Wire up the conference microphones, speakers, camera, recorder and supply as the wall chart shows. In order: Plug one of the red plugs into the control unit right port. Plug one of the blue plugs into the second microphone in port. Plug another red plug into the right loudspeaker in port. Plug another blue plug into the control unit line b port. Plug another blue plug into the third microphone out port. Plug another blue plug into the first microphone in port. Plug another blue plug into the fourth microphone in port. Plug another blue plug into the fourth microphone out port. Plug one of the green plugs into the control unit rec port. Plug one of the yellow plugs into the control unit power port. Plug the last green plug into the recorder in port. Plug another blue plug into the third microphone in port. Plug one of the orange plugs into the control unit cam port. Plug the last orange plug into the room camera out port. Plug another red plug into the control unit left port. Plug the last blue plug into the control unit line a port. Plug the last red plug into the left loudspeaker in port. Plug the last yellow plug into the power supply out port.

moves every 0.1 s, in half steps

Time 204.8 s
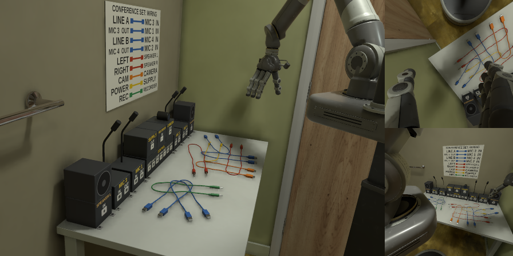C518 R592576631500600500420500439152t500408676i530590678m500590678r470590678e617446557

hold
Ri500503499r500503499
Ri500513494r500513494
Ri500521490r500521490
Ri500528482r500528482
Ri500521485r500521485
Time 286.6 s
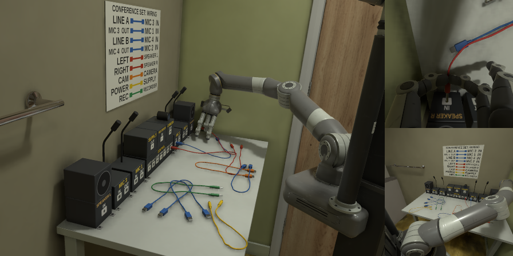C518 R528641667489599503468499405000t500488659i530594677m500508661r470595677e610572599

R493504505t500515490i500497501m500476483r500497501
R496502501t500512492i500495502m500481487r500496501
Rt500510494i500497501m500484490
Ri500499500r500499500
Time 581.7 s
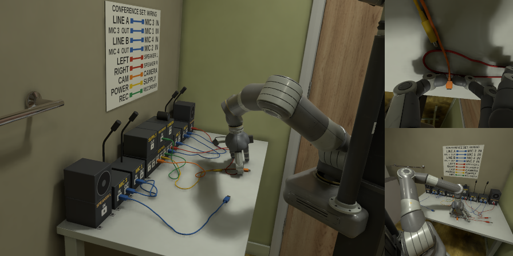C518 R559649562522598501513496599009t500485658i530624658m500517659r470606672e561549469

R500502498m500490496r500501499
R500500498i500492507
R501496496
R501488496496498499500
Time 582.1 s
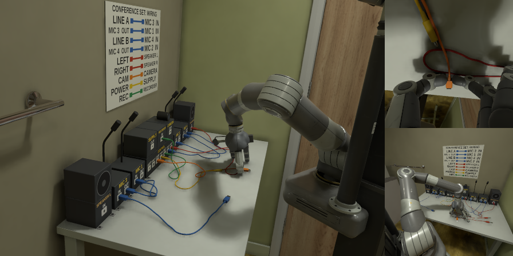C518 R559648562522598500513497599009t500485658i530621661m500516659r470603673e561549470

R500480498500490498500t500507496i500490508r500505497
R500472500507482497500i500490507
R500468500514476498500t500505497i500491506m500493497
R500466500518472501500t500503498i500494504m500496498
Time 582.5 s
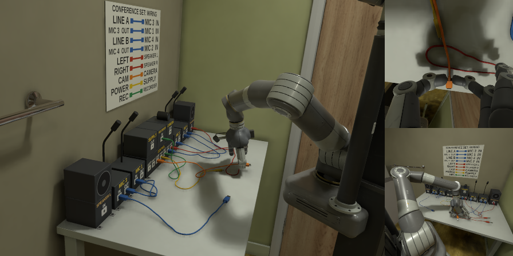C518 R559641562522597511498489599009t500485658i530609669m500516660r470607671e566547464

R500476500514476500500i500494503r500502498
R500488500508486499500r500502498
R500496500
Ri500496502r500505497
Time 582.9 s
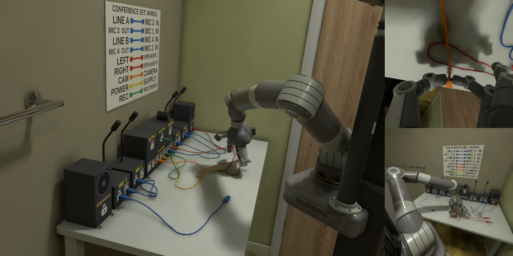C518 R559639562520596519489483598009t500485658i530604672m500517660r470604673e571546458

Ri500496502
hold
Rt500504498m500494497
R500498502500498500500t500506497i500498501m500491496
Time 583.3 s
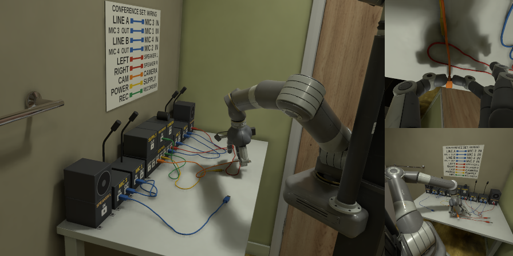C518 R559639562521596519489483598009t500485658i530600674m500517660r470609670e571546458

R500498502500494500500i500497501r500500499
R502498502500484500500i500496502
R501498504500474500500i500496502r500499500
R501496510500460500500t500507496m500490494e526470502
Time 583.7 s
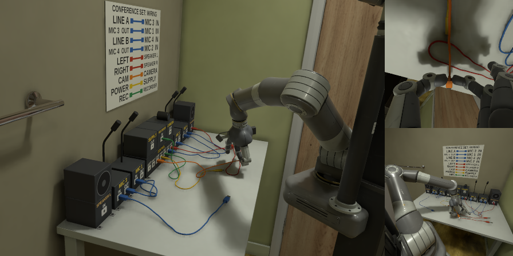C518 R559638563518596522473484595009t500485658i530596676m500517660r470603673e573543458

R498494514500448500500t500508495m500488493e535458507
R493492517500438500500t500509495m500486492e543444521
R486488524500432500500t500510494m500484491
R477484531500430500500t500512493m500482490
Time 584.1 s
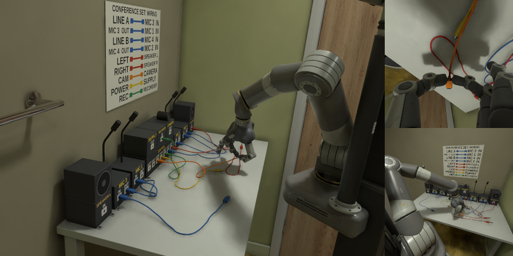C518 R556636568505596527431484571008t500485658i530595676m500516660r470602674e582531463

R468482538502428500500t500513492m500480488
R457478546502426500500i500499500
R448476549500426498500m500479488r500506496
R442474548502428498500
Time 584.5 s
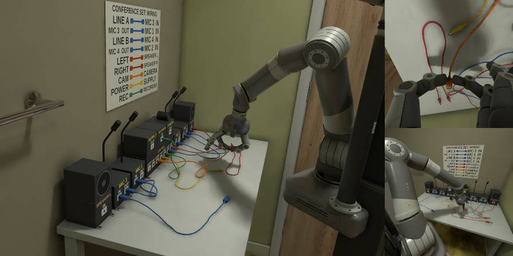C518 R546631578491596526404485522008t500485658i530594676m500516660r470602674e593516483

R441472544502428498500e529466591
R442470534502428500500e526474583
R444470524502428500500e524480572
R446470512502428500500e517488559
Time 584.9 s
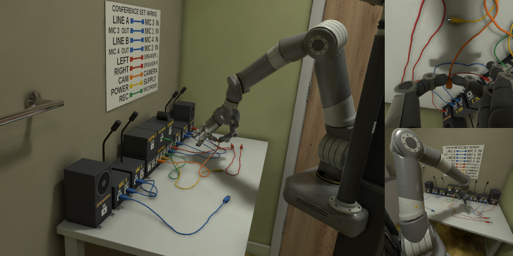C518 R533625585479596518407486467008t500485658i530594676m500516660r470603674e598510502

R443474502502428500500e505496547
R440478497502430500500e490504537
R436482495502432500500e475510531
R432488498502436502500e459518528
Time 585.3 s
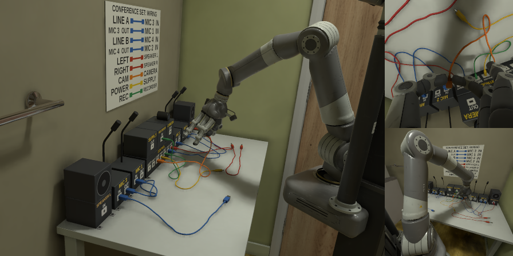C518 R518620584473596507437488423008t500485658i530594676m500516660r470603674e596511511

R425492501502442502500
R422498507502452500500
R426502509500464502500
R434506510500476502500
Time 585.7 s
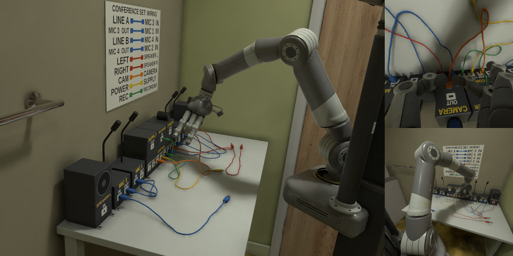C518 R502620585472596498466488407008t500485658i530594676m500516660r470603674e584517517

R446506512500484502500
R460506508500490502500
R475504506t500512492m500482489r500505497
R485502504t500511493m500484491
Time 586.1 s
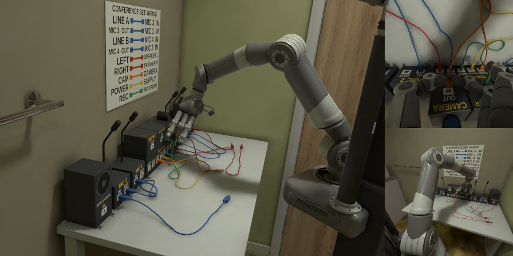C518 R494621587471596496472488405008t500485658i530594676m500516660r470604673e577522521

R493502503t500510494m500485492
Rt500506496i500499501m500490495r500502499
R500498500
hold
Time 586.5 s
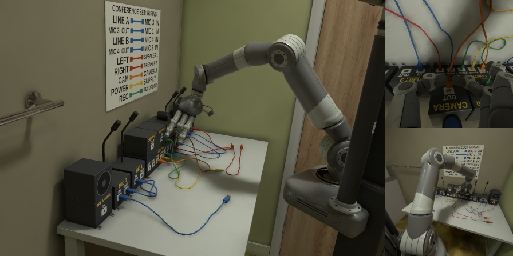C518 R493621588471596496472488405008t500485658i530594677m500516660r470607671e576523521

Ri500501500
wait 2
R498500500
R496500501502500500500
R491500503
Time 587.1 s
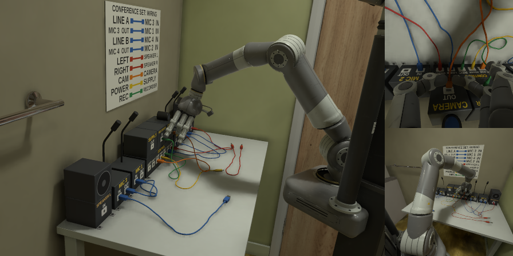C518 R492621588471596497472488405008t500485658i530595676m500516660r470607671e576523521

R490500502502498502500
R491500505500496502500
R493498505500494500500
R493500505500492500500t500507496m500489494r500501499
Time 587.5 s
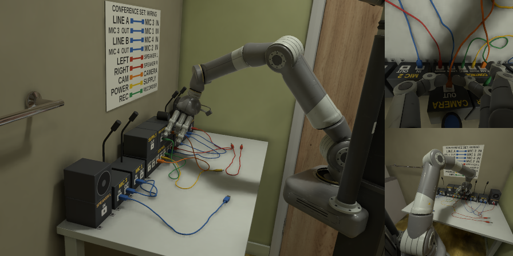C518 R491621588471596496476488404008t500485658i530595676m500517660r470607671e575524522

R493500505498492500500t500508495m500487493
R493500505t500510495m500485492r500500499
R493500503500496502500t500511494m500483490r500497502
Rt500512493m500481489r500495503
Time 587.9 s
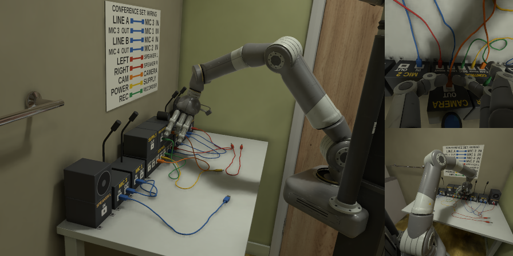C518 R490621589470595494480488403008t500485658i530595677m500517661r470606671e574524524

R494500501500500500500t500513492m500479487r500493504
Rr500497501
Rr500498501
Rt500515491m500475484r500497501
Rt500519488m500470479r500496502
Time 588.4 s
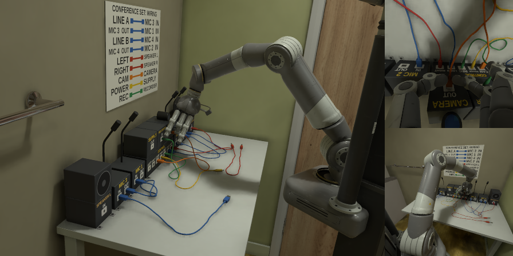C518 R490621589471595494479488403008t500485658i530595677m500517661r470602673e574524524

R492500499t500519487m500469478
R488500498500496500500m500468477r500495502
R484500498500490500500e488510502
R478502501500490500500r500495502
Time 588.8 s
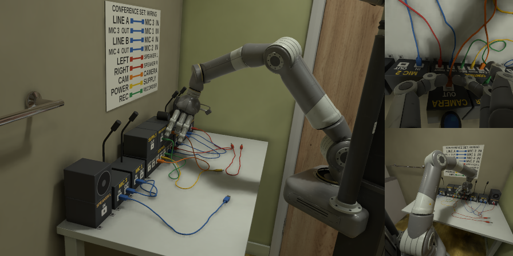C518 R490621589471595493483488402008t500485658i530595677m500517661r470598675e574525525

R469502502500492500500t500520486m500469478r500496502
R467502501
R467500501
R470500500
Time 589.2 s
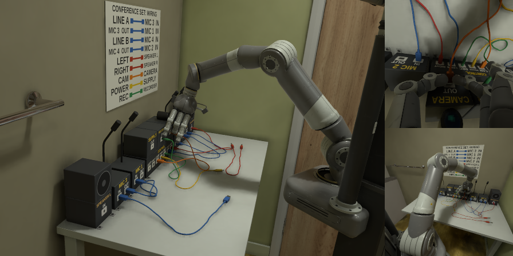C518 R486621590472596491489488401008t500486658i530595677m500517661r470598675e571528527

R470500500
hold
R474500496
hold
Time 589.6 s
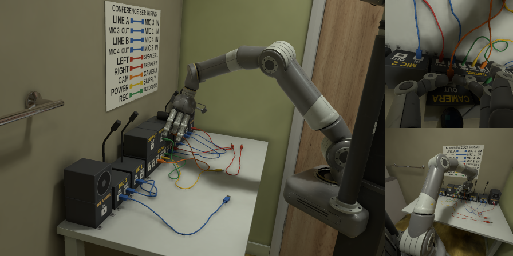C518 R486621591471595491492488401008t500487658i530595677m500518662r470598675e570529528

hold
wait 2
R479500495500512500500
R482500495
R488500496500508498500
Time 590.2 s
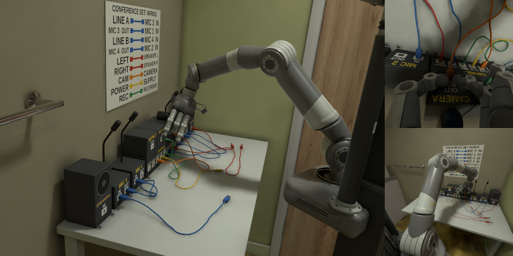C518 R486621591471595491493488401008t500487658i530595677m500518662r470598675e571528528

R494500499500504498500
R498500500500504498500
R500500500500502498500
hold
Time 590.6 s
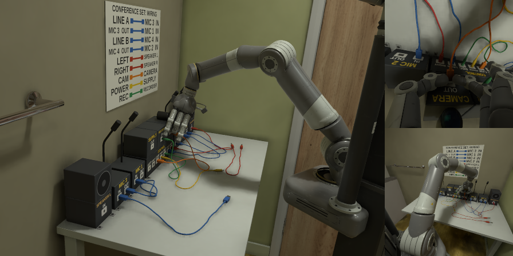C518 R486621591471595490493488401008t500487658i530595677m500518662r470597675e571528528

hold
R500500498
R505500497
R517502494
R534502491
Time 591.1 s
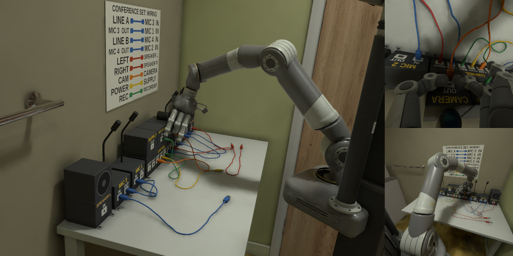C518 R487621590471595491492488401008t500487658i530595677m500518662r470595676e572527528

R551502485
R561504483502502500500e538466475
R569510482500506498500
R571518482498510498500t500516489i500498500m500471480r500498501
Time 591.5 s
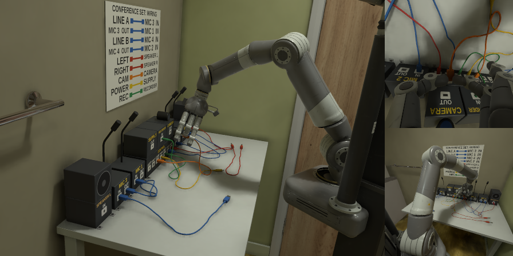C518 R501622587471595492490488401008t500487658i530595677m500518662r470595676e581520523

R571528484498514498500t500515490m500472481
R571536484499516496500m500473482
R573538487497516495500t500511493i500497501m500478486r500497501
R572538489497518495500t500510493i500498501m500480487
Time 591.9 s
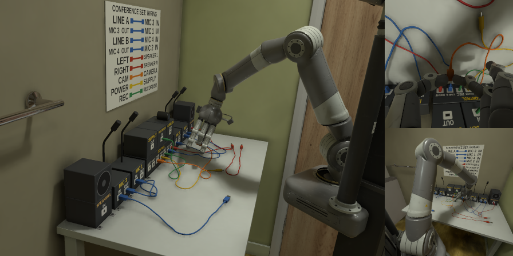C518 R517630583472596493478487403008t500487658i530593677m500518662r470593677e590514521

R572538489497518495500t500508495i500499501m500483490r500499500e524488489
R569540486496516497500i500501500r500502499e522490491
R560540489496514497500i500502499
R548538491496512497500i500502499
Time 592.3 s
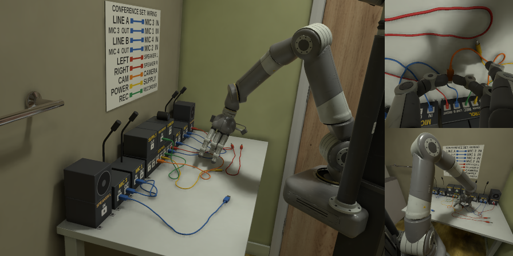C518 R532638580472596495466485407008t500487658i530592677m500518662r470592677e595512519

R529536494498508500500r500502499
R514532498498504500500
R506526499
R502520500
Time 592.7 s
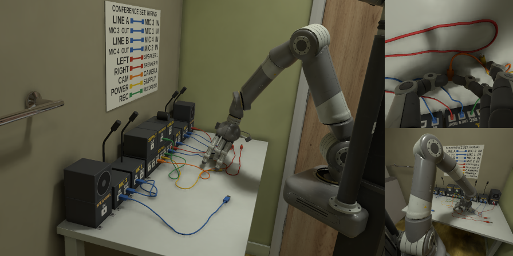C518 R536646579472596494462483409008t500486658i530594676m500518662r470594676e593513521

R500510500t500509494m500482488
R500506500t500511493i500498501m500478486
R498506500t500513492m500475484
Rt500515490m500473481
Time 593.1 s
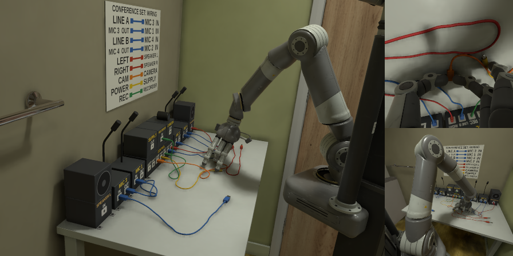C518 R536647579472596493462483409008t500487658i530597675m500518662r470594676e592513522

Rt500517489m500470479
Rt500518487m500467476
Rt500514491i500498501m500474483
Rt500505497i500499500m500490495
Rt500499500i500499500m500501500
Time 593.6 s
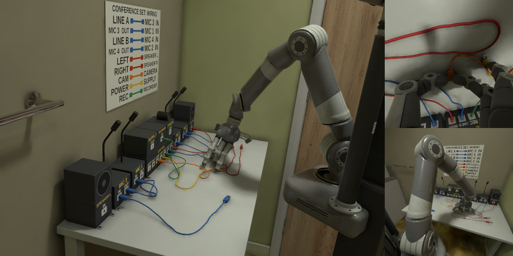C518 R536647579473596493462483409008t500487658i530598674m500518662r470594676e592513522

Rt500498500i500499500m500502500
Rt500496500i500499501m500504500
R500500502t500495500m500505500
Rt500491500i500510495m500505499r500514493
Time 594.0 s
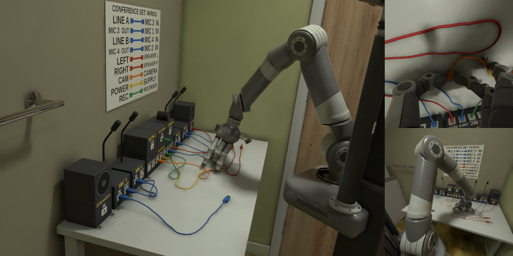C518 R536647579473596493462483409016t500483658i530600674m500522662r470594676e592513522

Ri500520488m500502499r500520489
Ri500520487m500500499r500522487
Ri500516488m500499499r500516489
Ri500508493r500512491
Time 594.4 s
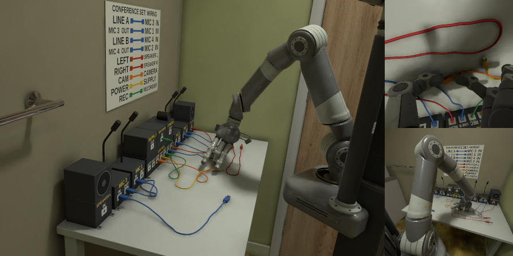C518 R536647579473596494462483409023t500477657i530621660m500523661r470618663e592513522

Rr500508494
Ri500503498r500505496
hold
R500500498
R499500496r500501499
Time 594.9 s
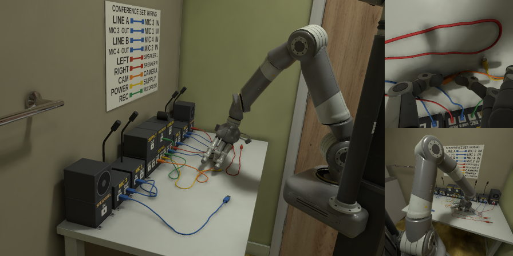C518 R536647579473596494462484409023t500476657i530625657m500522660r470624658e592513522

R499500496
R501500496502500498500
R505500497507500497500
R511502496511502496500
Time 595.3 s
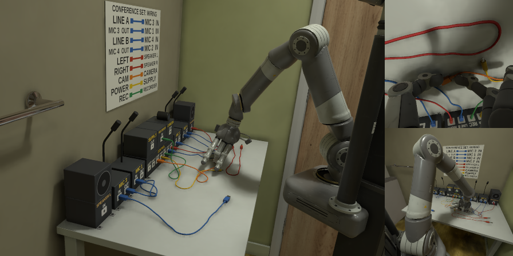C518 R537647578474597497461487409023t500476657i530625657m500522660r470625657e593513520

R517504492513504494500
R517504492515504494500
R513504494513504494500
R507508495507502495500
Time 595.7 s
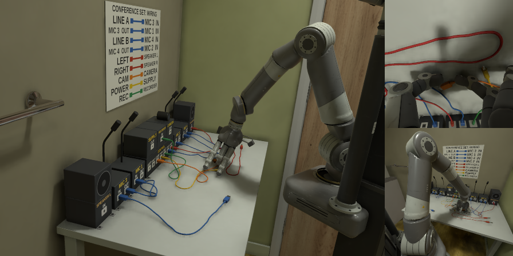C518 R540648577478597507458498409023t500476657i530625657m500522660r470625657e595511515

R502510498
R502506500
R502504500502500500500t500499501
hold
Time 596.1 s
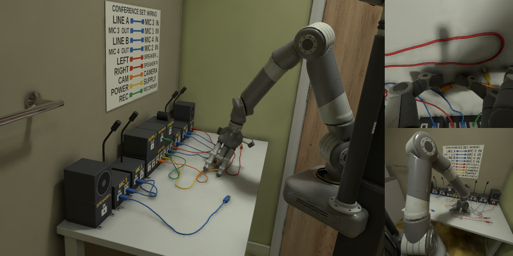C518 R540649577479597508458499409022t500476657i530625656m500522660r470625657e595511515

Ri500500499
Ri500499500
hold
hold
R500502500t500503499i500498502m500494498r500498502
